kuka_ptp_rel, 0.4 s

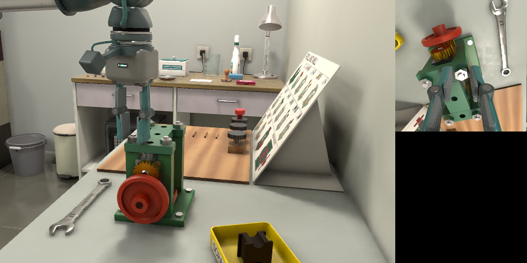R joints 0 94 121 121 0 -94 105, 750 -3 163, 0 0 -100, -97 26 0, 25. Torso joints 653. Base. Camera 931 -569 336, -13 95 -28, 99 14 3

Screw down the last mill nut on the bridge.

PTP_REL {A1 0.00, A2 0.00, A3 -0.2, A4 -0.2, A5 0.00, A6 0.11, A7 -47.97}
